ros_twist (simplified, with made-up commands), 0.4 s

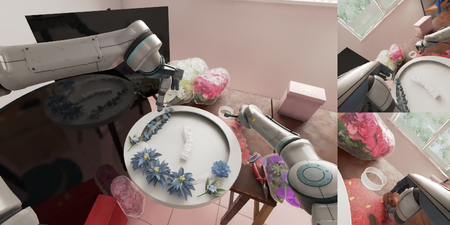R 814 -118 22, 25 -3 -97, 96 -8 25, 32, tips 15 25 121, 21 71 123, 4 73 123, -12 69 119, -28 71 107. L 520 169 309, 0 0 -100, -99 10 0, 93, tips 15 10 122, 21 -103 119, 4 -105 123, -13 -106 119, -28 -102 98. Camera 128 28 631, 69 25 -68, 34 -94 0

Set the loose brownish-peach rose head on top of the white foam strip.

right_twist: {linear: {x: -0.001, y: 0.001, z: 0.002}, angular: {x: 0.00, y: 0.00, z: 0.00}}
right_gripper: {position: 0.025}
right_thumb: {thumb_x: -0.003, thumb_y: -0.006, thumb_z: 0.001}
right_index: {index_x: 0.000, index_y: -0.010, index_z: 0.000}
right_middle: {middle_x: 0.000, middle_y: -0.001, middle_z: 0.000}
right_ring: {ring_x: 0.000, ring_y: -0.007, ring_z: 0.000}
right_little: {little_x: 0.000, little_y: -0.009, little_z: 0.000}
left_twist: {linear: {x: 0.000, y: 0.000, z: 0.000}, angular: {x: 0.00, y: 0.00, z: 0.00}}
left_gripper: {position: 0.093}
left_thumb: {thumb_x: 0.000, thumb_y: 0.000, thumb_z: 0.000}
left_index: {index_x: 0.000, index_y: 0.000, index_z: 0.000}
left_middle: {middle_x: 0.000, middle_y: 0.000, middle_z: 0.000}
left_ring: {ring_x: 0.000, ring_y: 0.000, ring_z: 0.000}
left_little: {little_x: 0.000, little_y: 0.000, little_z: 0.000}
